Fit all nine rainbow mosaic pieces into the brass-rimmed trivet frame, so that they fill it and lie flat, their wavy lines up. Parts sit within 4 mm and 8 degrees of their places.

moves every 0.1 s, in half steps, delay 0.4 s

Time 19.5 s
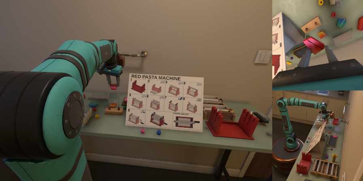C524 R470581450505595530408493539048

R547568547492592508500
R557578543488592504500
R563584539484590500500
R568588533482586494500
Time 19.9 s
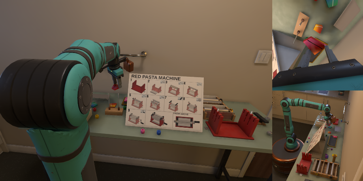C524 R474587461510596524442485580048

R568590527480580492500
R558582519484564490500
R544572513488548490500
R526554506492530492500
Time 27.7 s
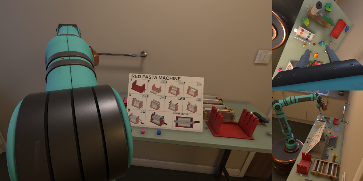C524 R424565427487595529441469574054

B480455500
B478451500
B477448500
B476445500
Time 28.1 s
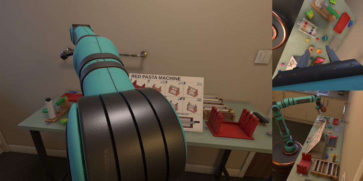C524 R439565425487595529441469574054

B474441500
B473438500
B472436500
B471435500
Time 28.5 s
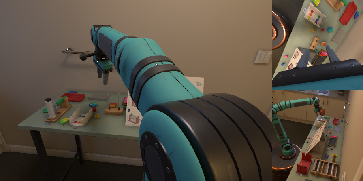C524 R462565422487595529441469574054

B470433500
B469431500
B469430500
B469430500
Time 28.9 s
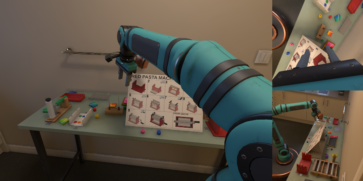C524 R490565419487595529441469574054

B469430500
B469430500
B469431500
B469431500
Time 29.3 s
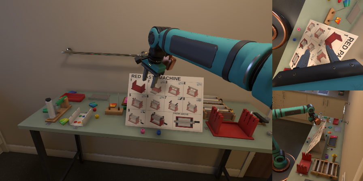C524 R522564415487595529441469574054

B470433500
B471434500
B472437500
B473439500
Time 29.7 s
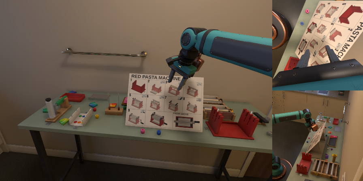C524 R554565411487595529441469574054

B474442500
B475444500
B477448500
B479451500
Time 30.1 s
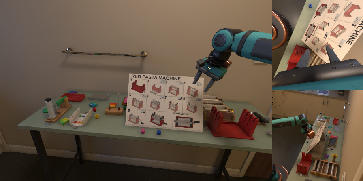C524 R584565407487595529441469574054

B480455500
B482459500
B484464500
B486469500
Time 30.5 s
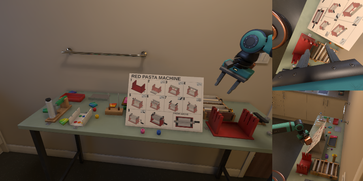C524 R609564404487595529441469574054

B488474500
B490478500
B492483500
B495488500
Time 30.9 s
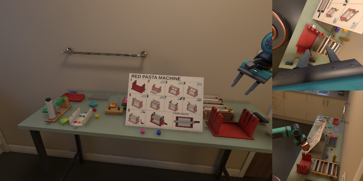C524 R627565402487595529441469574054

B497493500
hold
hold
hold
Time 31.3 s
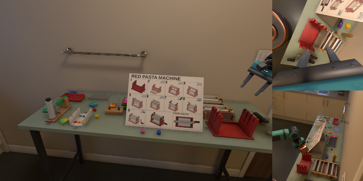C524 R636565400487595529441469574054

hold
hold
R498504506502492498497
R496510514502484494500
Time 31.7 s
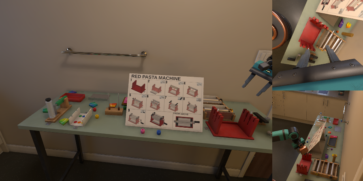C524 R637565400487595529441469574054

R490524532506466490500
R485536550508452484500
R479548566512434480500
R475556578512424476500
R473560584514416474500
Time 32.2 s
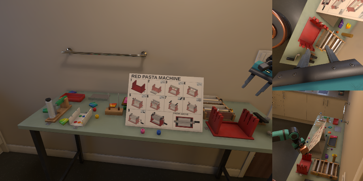C524 R637565401487595529438469572051

R471560586514414472500
R469560588516414472500
R467558586516412474500
R463558586514412476500
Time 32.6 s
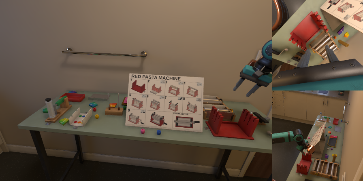C524 R634573411487595530415474545051

R461558585514412476500
R457556587514412478500
R451554585512412480500
R441552581510410482500
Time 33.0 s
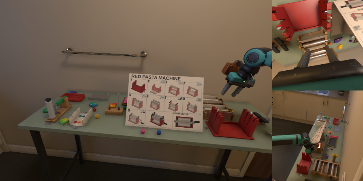C524 R629583426487594531401487497051

R431552577510410484500
R419550571508410488500
R407548565504410492500
R393548555498410498500
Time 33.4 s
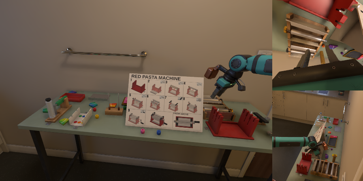C524 R622593440484594530415502448051

R383548546492414504500
R380546534488422510500
R386544524486432512500
R404542515486446512500
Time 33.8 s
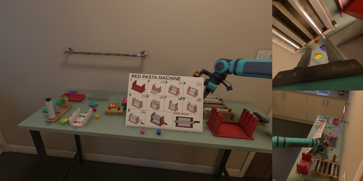C524 R609601453477594524452511413051

R426542509488460512500
R454536503492474508500
R476528502496486506500
hold
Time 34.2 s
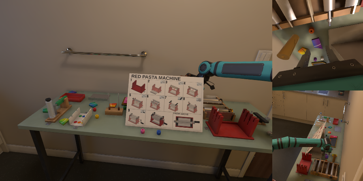C524 R590610460468594506496505400051

R498506498
hold
hold
hold
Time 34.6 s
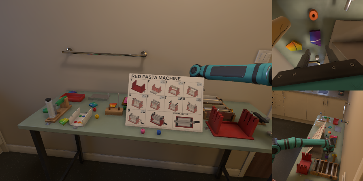C524 R580616461463593495515500401051

hold
hold
R502496500
R504496500
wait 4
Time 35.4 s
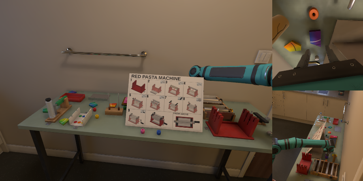C524 R579617461463593494516500401051

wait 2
R502508500500504500500
R502520502500506500500
R504528502500508500500
R504530504500508500500
R504524502
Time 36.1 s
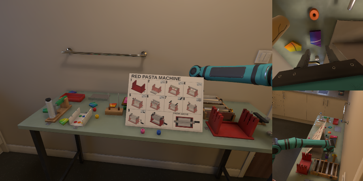C524 R580617462463593494516500401051

R502520500
hold
hold
hold
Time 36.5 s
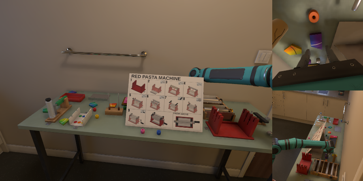C524 R580621462462593496512500401051

hold
R502498498500500500496
hold
hold
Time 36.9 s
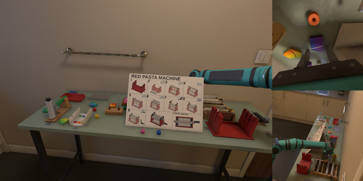C524 R580624462462593496511500401051

R502496500500500500496
hold
R502496500500500500496
hold
R500498498500500502496
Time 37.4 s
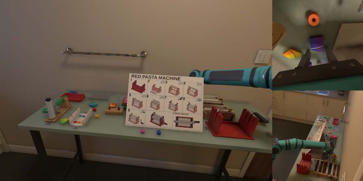C524 R580625462463593496511500401043

hold
hold
R502498498
hold
hold
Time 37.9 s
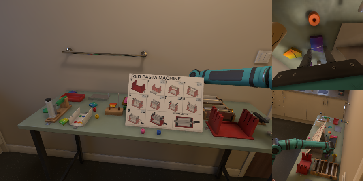C524 R580624462462593496511500401039

R500486498
R498470500
R490440500504500498500
R484414504506500498500
R474388506510498498500
R466372508512498496500
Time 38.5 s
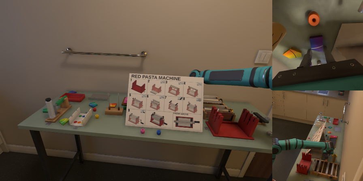C524 R580624462462592496511500401039

R460364509514498496500
R456362509516498496500
R450364507516496496500
R444366501516494496500
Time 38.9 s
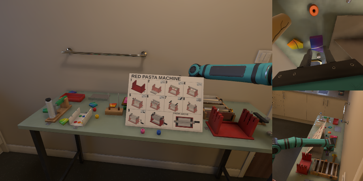C524 R578612463463593498511502401039

R436370495518492496500
R428374487518490496500
R420382477520488496500
R414392469520486494500
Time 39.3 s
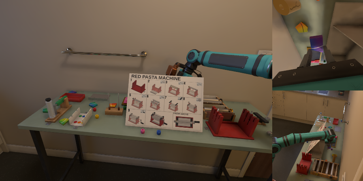C524 R570590465465594505513510401039

R407402459520482494500
R401410451518480494500
R393424445518476494500
R389438439518476494500
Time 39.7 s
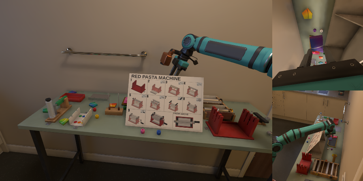C524 R559570464467594513518520404039

R385456432518474494500
R383472428516472494500
R381492424514470492500
R381508424512470492500
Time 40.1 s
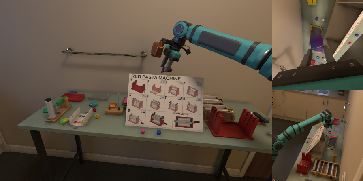C524 R542555456469593520529529409039

R383526424510470490500
R387536424510468490500
R389548427508468490500
R391554431506468490500
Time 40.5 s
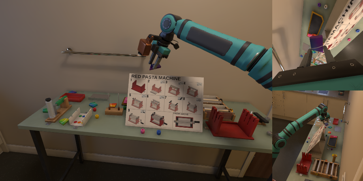C524 R523549445470592524544536418039

R393562435502470488500
R393568439500470486500
R395576443498470484500
R399580447496470484500
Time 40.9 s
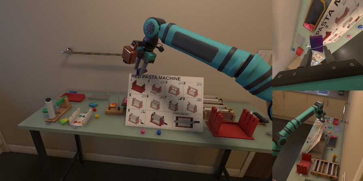C524 R503555433471593524560537429039

R403586451492470484500
R407592453488470482500
R413602455484472484500
R425610455478474486500
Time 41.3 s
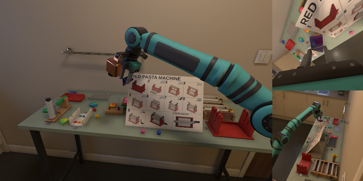C524 R484567423475595521574533442039

R445612457470480490500
R467610460464486494500
R488598466462494497500
R504582474464498502500
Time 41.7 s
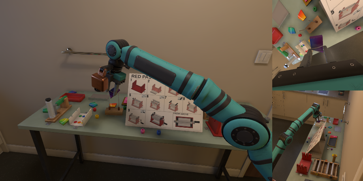C524 R468582416481598512586522454039

R512556482472502502500
R512536488480502502500
R508520492
hold
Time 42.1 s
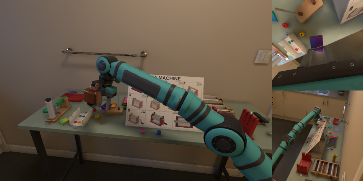C524 R460601409486599492591510460039

hold
hold
hold
hold
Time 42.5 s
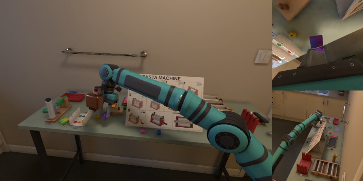C524 R461609407485597479591505458039

R506504498496500502500
R508514494494500502500
R512532492486502502500
R514544488482502502500
R514552488480502500500
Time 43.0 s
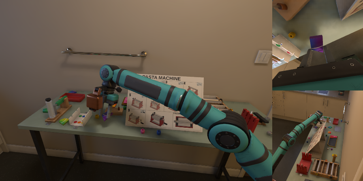C524 R461610407485597479591505458039

R512550490484502500500
R508538492490502500500
R506526494494502500500
R504514496
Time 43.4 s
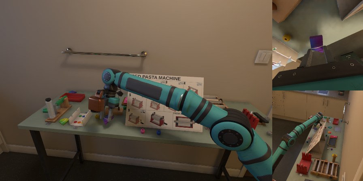C524 R463616406484594471590502457039

R502510498
R502508500
R502506500
hold
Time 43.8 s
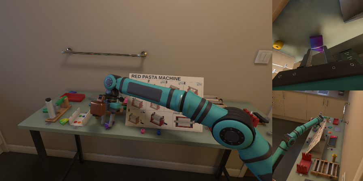C524 R464622405484593466590500456039

hold
R502498498500500500510
hold
hold
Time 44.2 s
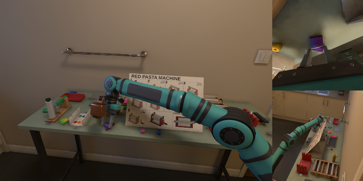C524 R464624405484592466590499456039

hold
hold
hold
R502484500502500500523
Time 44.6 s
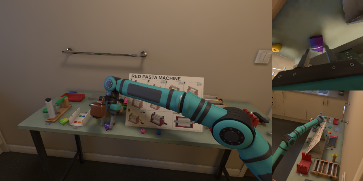C524 R464625405484592465590499456049

R500470500504500500500
R496442506512498500500
R490418512520496502500
R482394522536494502500
R480378530550492503500
R487368538556496503500
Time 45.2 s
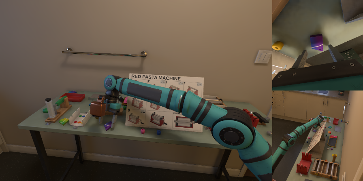C524 R463622405484593467590500456072

R503366546554500503500
R525370550544508507500
R547376553534514508500
R567382555524518512500
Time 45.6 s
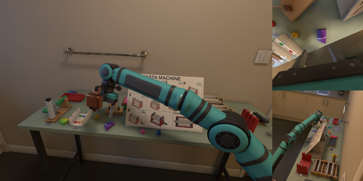C524 R460605409484598486591509460072

R581388555518522512500
R587398555512522514500
R593404555508524514500
R597410559504524514500
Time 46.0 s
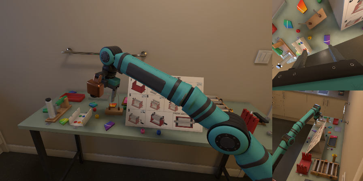C524 R464585417481598510589522460072

R601414561502526512500
R605422565500528510500
R607428567500528508500
R609438571498528508500
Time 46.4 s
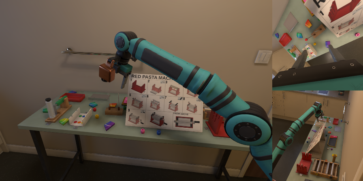C524 R478568427475595519581531450072

R611446573496528506500
R615460576494528506500
R617472576494528506500
R619490576494528506500
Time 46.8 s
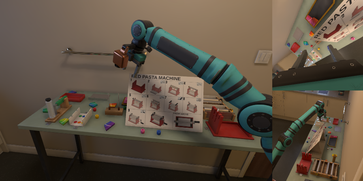C524 R495556438473593523570535438072

R619508574494528504500
R617532572494528504500
R613550568494526504500
R609564561494524504500
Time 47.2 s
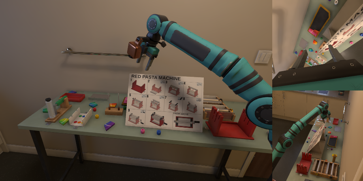C524 R513550450474593524558536427072

R603576557494522504500
R597586553492522504500
R595590549490520504500
R591596547486520504500
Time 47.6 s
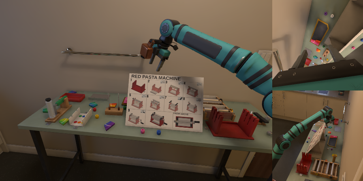C524 R532556462475594525545534417072

R589600543482520504500
R583606539480518504500
R580610535478516504500
R576612533476516502500
